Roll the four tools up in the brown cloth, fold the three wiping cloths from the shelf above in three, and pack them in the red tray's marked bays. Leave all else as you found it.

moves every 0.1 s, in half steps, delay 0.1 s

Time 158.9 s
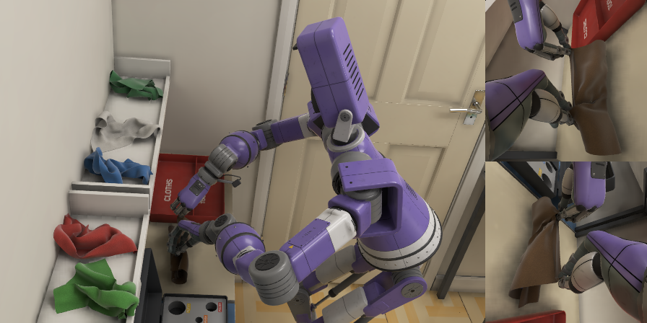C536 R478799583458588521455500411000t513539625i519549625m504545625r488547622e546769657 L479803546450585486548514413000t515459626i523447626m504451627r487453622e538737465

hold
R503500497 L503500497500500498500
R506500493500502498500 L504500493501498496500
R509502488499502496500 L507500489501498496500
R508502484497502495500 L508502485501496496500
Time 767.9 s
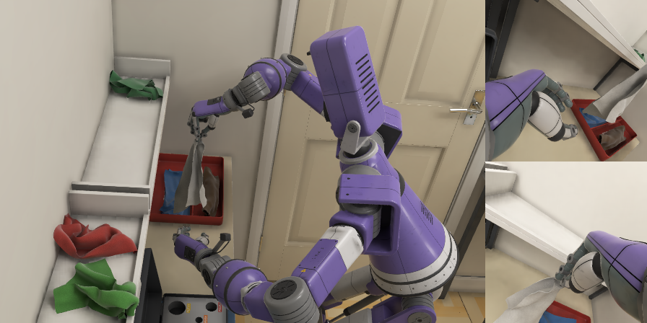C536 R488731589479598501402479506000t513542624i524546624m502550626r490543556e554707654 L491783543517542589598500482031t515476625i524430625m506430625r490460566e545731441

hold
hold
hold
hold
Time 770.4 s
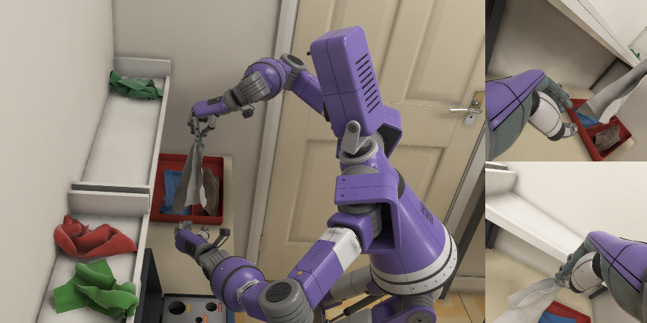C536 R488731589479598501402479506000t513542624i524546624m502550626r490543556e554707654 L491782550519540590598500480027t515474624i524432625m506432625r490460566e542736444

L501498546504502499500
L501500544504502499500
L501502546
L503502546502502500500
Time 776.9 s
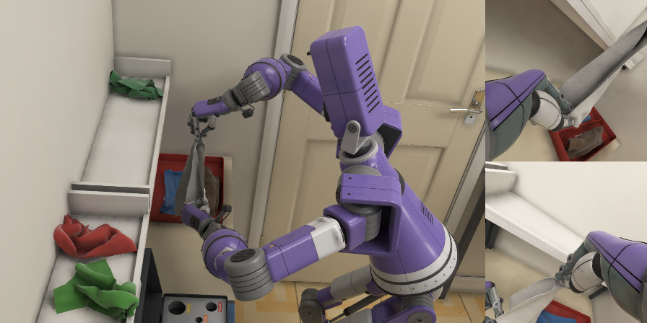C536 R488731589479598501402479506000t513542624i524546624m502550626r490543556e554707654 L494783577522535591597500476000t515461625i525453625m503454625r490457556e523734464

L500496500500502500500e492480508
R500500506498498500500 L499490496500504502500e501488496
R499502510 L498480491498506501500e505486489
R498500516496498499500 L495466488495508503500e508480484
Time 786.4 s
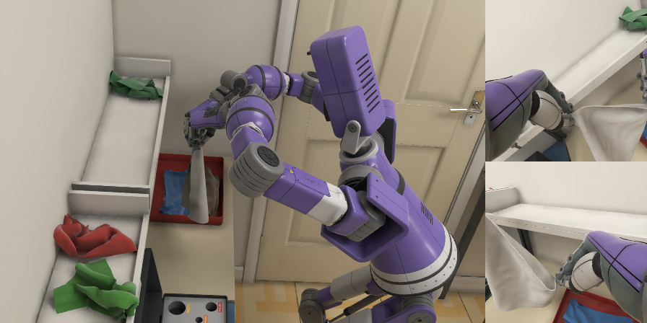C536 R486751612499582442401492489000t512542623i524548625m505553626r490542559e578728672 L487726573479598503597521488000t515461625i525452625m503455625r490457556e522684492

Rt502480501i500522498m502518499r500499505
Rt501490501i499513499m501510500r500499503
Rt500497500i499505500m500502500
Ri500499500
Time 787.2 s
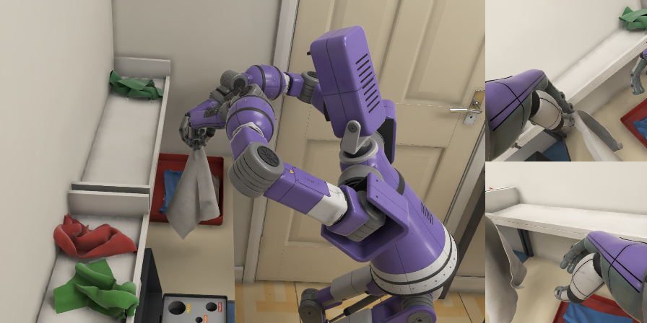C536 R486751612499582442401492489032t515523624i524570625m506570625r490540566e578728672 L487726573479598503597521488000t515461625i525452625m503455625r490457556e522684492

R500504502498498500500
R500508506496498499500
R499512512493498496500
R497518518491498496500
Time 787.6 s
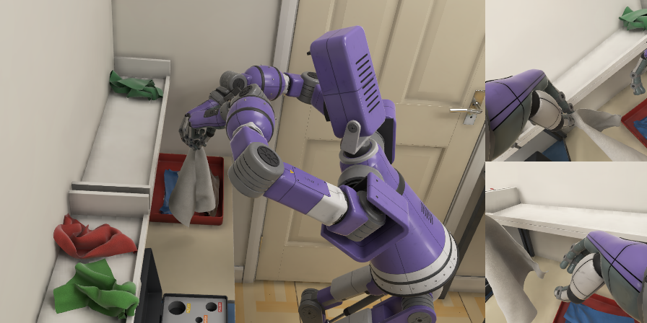C536 R486752613500581441401492488032t515523624i524570625m506570625r490540566e578729672 L487726573479598503597521488000t515461625i525452625m503455625r490457556e522684492

R498522522486496497500
R498526524484496496500
R498528524485496494500
R497532520483496494500
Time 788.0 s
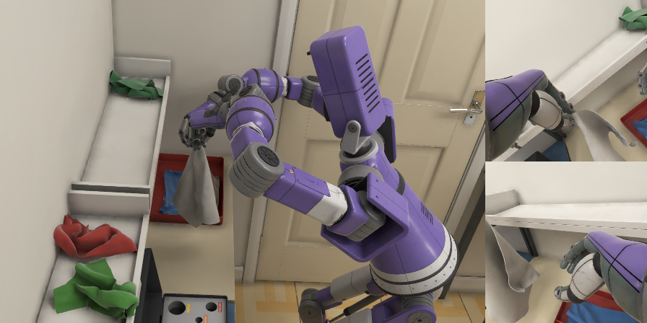C536 R486756617504575434401494487032t515523624i524570625m506570625r490540566e579732672 L487726573479598503597521488000t515461625i525452625m503455625r490457556e522684492

R497536512483496494500
R497538505485496494500
R498540501485496494500
R498540500484498496500
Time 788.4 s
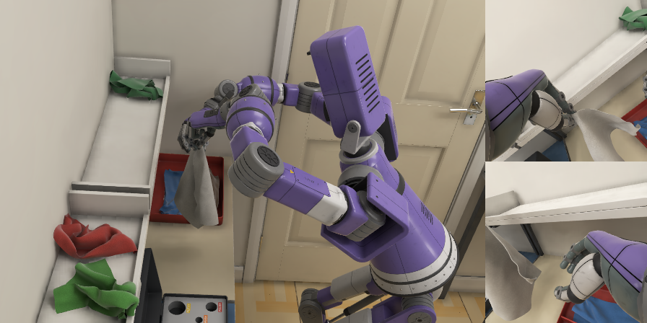C536 R486763619509566426401496484032t515523624i524570625m506570625r490540566e578737670 L487726573479598503597521488000t515461625i525452625m503455625r490457556e522684492

R496540499484498496500
R497542497485498494500e488522489
R497540497485496494500
R497542497487496495500
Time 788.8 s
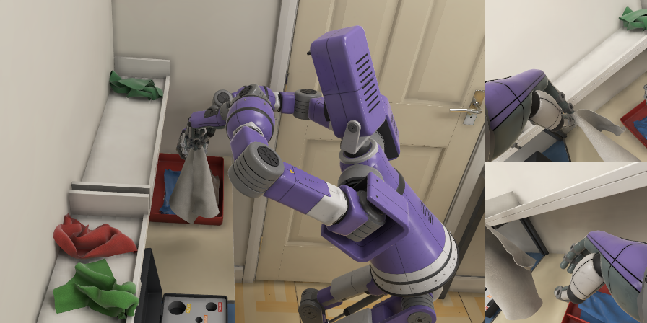C536 R485771618513557419402498483032t515523624i524570625m506570625r490540566e576743668 L487726573479598503597521488000t515461625i525452625m503455625r490457556e522684492

R497540497487498495500
R499532498489498495500
R500524498491498496500
R499518498494498499500
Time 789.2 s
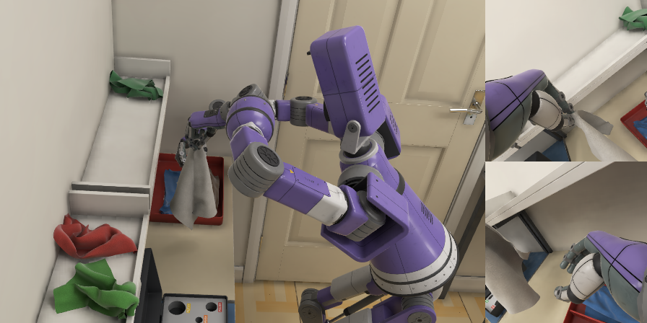C536 R485778618517549415402500481032t515523624i524570625m506570625r490540566e574748665 L487726573479598503597521488000t515461625i525452625m503455625r490457556e522684492

R499512498496500499500
hold
hold
hold
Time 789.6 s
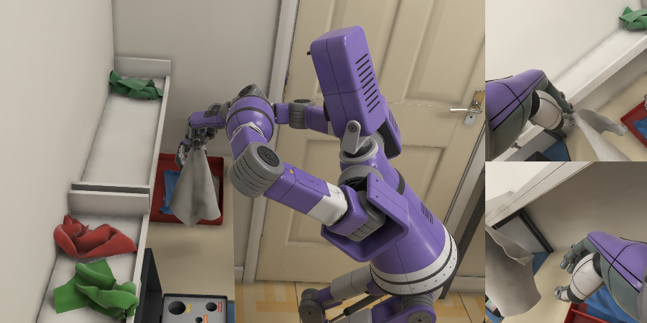C536 R485780617517547414402500480032t515523624i524570625m506570625r490540566e573750664 L487726573479598503597521488000t515461625i525452625m503455625r490457556e522684492

hold
hold
hold
hold
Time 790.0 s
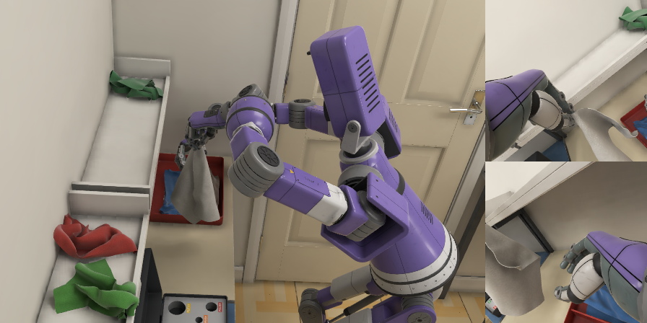C536 R485780617517547414402500480032t515523624i524570625m506570625r490540566e573750664 L487726573479598503597521488000t515461625i525452625m503455625r490457556e522684492

hold
hold
hold
hold
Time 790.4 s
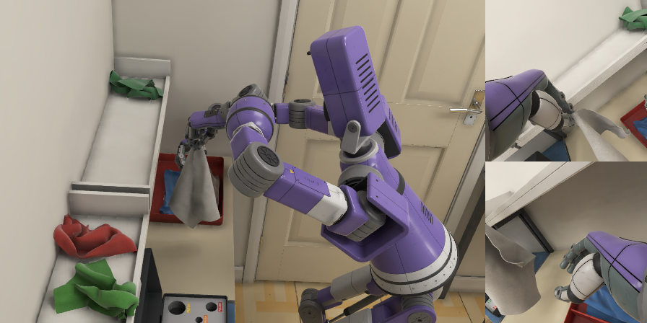C536 R485780617517547414402500480032t515523624i524570625m506570625r490540566e573750664 L487726573479598503597521488000t515461625i525452625m503455625r490457556e522684492

hold
hold
hold
hold
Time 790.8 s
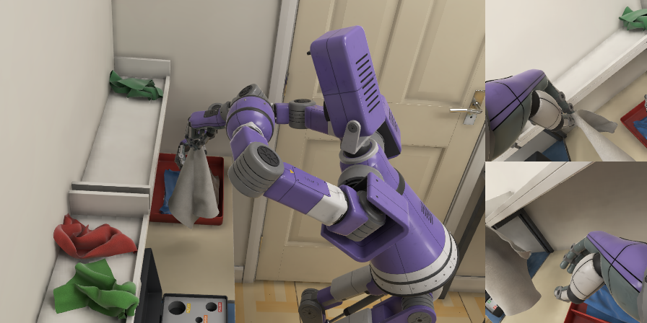C536 R485780617517547414402500480032t515523624i524570625m506570625r490540566e573750664 L487726573479598503597521488000t515461625i525452625m503455625r490457556e522684492

hold
hold
hold
hold
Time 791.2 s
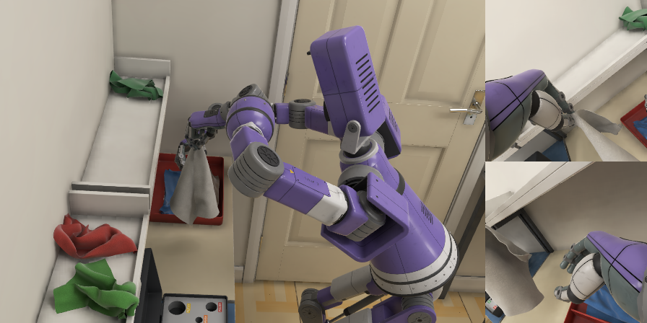C536 R485780617517547414402500480032t515523624i524570625m506570625r490540566e573750664 L487726573479598503597521488000t515461625i525452625m503455625r490457556e522684492

hold
hold
hold
hold
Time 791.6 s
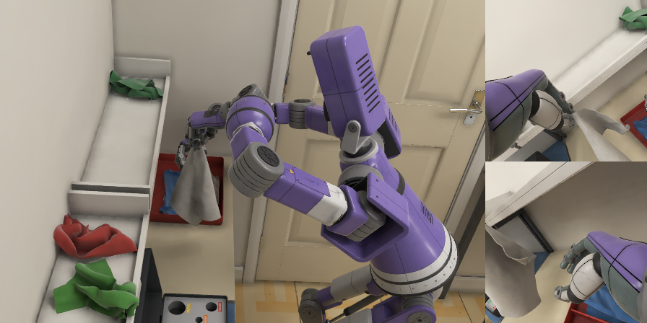C536 R485780617517547414402500480032t515523624i524570625m506570625r490540566e573750664 L487726573479598503597521488000t515461625i525452625m503455625r490457556e522684492

hold
hold
hold
hold
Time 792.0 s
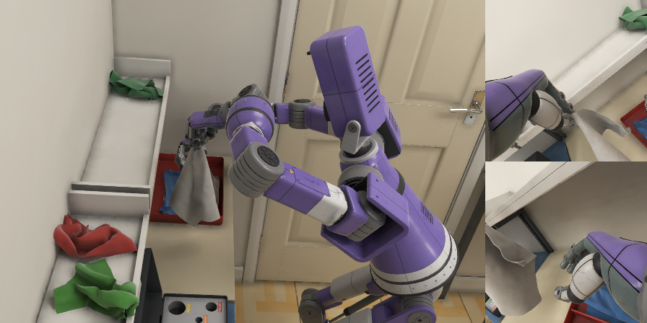C536 R485780617517547414402500480032t515523624i524570625m506570625r490540566e573750664 L487726573479598503597521488000t515461625i525452625m503455625r490457556e522684492

hold
hold
hold
hold
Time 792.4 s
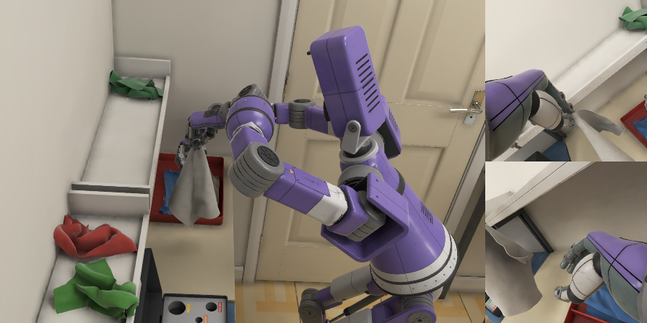C536 R485780617517547414402500480032t515523624i524570625m506570625r490540566e573750664 L487726573479598503597521488000t515461625i525452625m503455625r490457556e522684492

hold
hold
hold
hold
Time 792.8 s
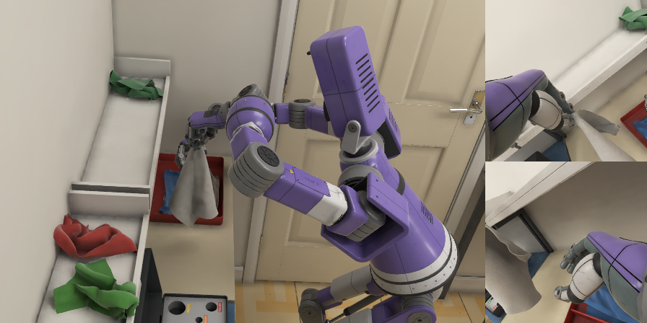C536 R485780617517547414402500480032t515523624i524570625m506570625r490540566e573750664 L487726573479598503597521488000t515461625i525452625m503455625r490457556e522684492

hold
hold
hold
hold
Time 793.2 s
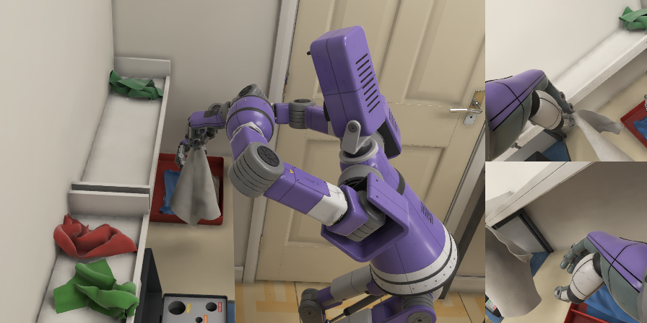C536 R485780617517547414402500480032t515523624i524570625m506570625r490540566e573750664 L487726573479598503597521488000t515461625i525452625m503455625r490457556e522684492

hold
hold
hold
hold
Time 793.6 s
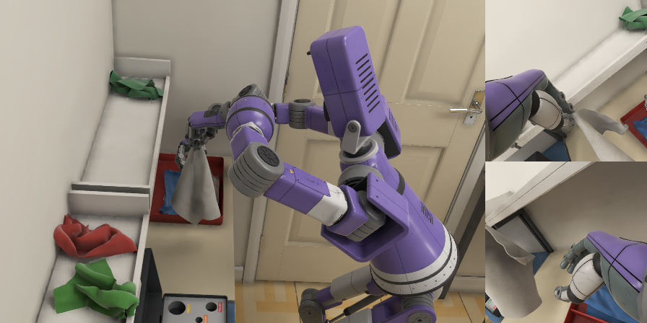C536 R485780617517547414402500480032t515523624i524570625m506570625r490540566e573750664 L487726573479598503597521488000t515461625i525452625m503455625r490457556e522684492

hold
hold
hold
hold
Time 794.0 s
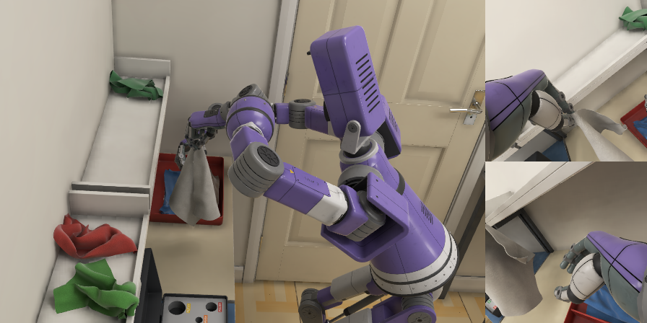C536 R485780617517547414402500480032t515523624i524570625m506570625r490540566e573750664 L487726573479598503597521488000t515461625i525452625m503455625r490457556e522684492

hold
hold
hold
hold
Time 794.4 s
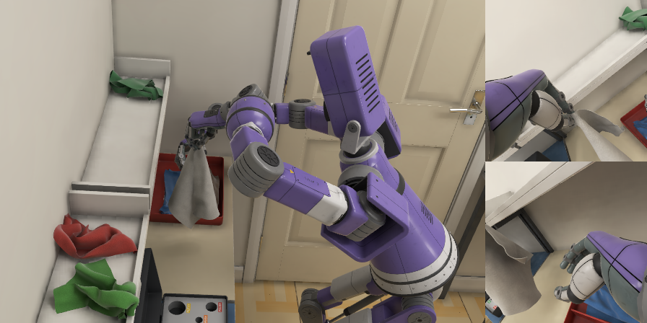C536 R485780617517547414402500480032t515523624i524570625m506570625r490540566e573750664 L487726573479598503597521488000t515461625i525452625m503455625r490457556e522684492

hold
hold
hold
hold
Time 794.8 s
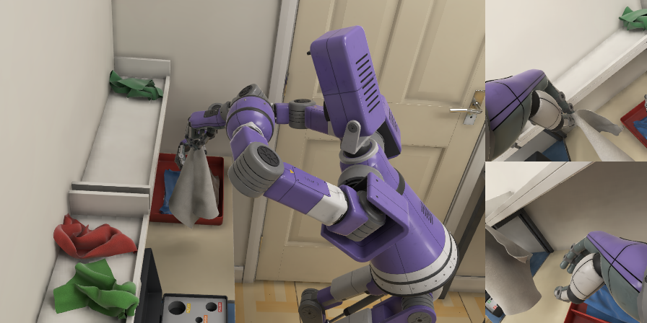C536 R485780617517547414402500480032t515523624i524570625m506570625r490540566e573750664 L487726573479598503597521488000t515461625i525452625m503455625r490457556e522684492

hold
hold
hold
hold
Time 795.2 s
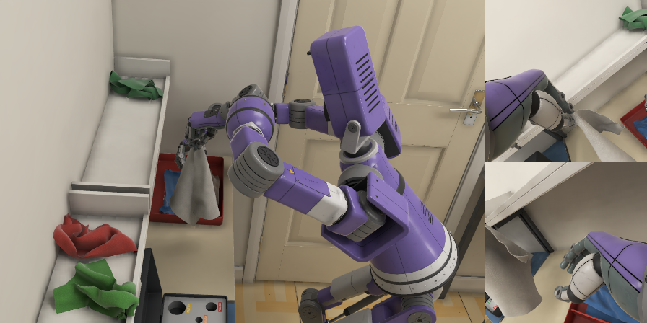C536 R485780617517547414402500480032t515523624i524570625m506570625r490540566e573750664 L487726573479598503597521488000t515461625i525452625m503455625r490457556e522684492

hold
hold
hold
hold
hold
